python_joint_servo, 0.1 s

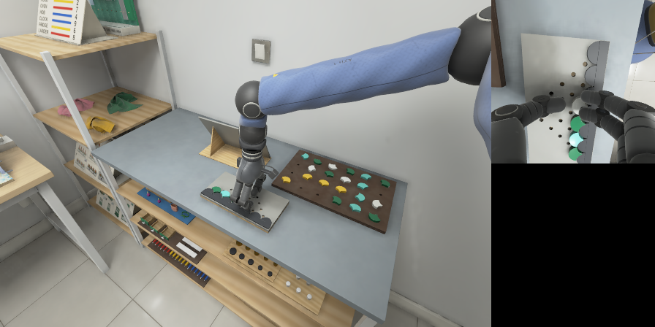R joints 106 14 -112 105 -68 12 26, 682 66 42, -4 2 -100, -90 44 4, 21, tips 0 -23 158, 15 21 160, -15 20 160. Torso joints 602. Camera 143 9 630, 78 10 -62, 13 -99 0
arm.servo_j([1.844, 0.244, -1.947, 1.832, -1.192, 0.214, 0.455])
arm.gripper.move(0.021)
arm.move_thumb(0.000, -0.023, 0.158)
arm.move_index(0.015, 0.021, 0.160)
arm.move_middle(-0.015, 0.020, 0.160)
torso.move(0.602)

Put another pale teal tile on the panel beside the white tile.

arm.servo_j([1.872, 0.325, -1.966, 1.877, -1.190, 0.221, 0.449])
arm.move_middle(-0.015, 0.021, 0.160)
